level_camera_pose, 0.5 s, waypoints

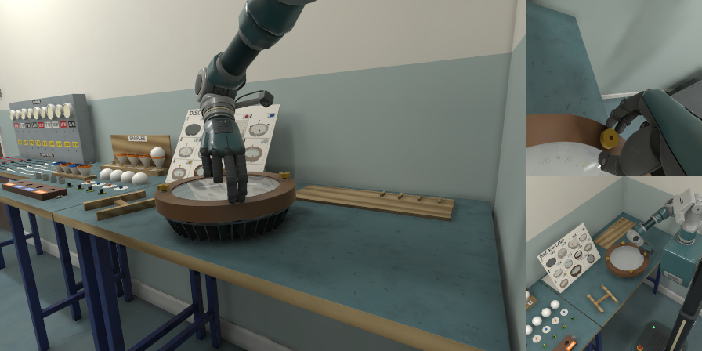R -60 145 553, 0 100 0, 20 0 -98, 32, tips 15 23 124, 24 70 126, 6 71 126, -10 40 66, -21 39 60. Base. Camera 249, -1 21 98, 100 5 0
R485536388500600500520500402032t500500500i500500500m500500500r500500500l500500500 B500500500

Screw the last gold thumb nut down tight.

R485537388500600500516500401016t500509500i500495499m501492499r500500499
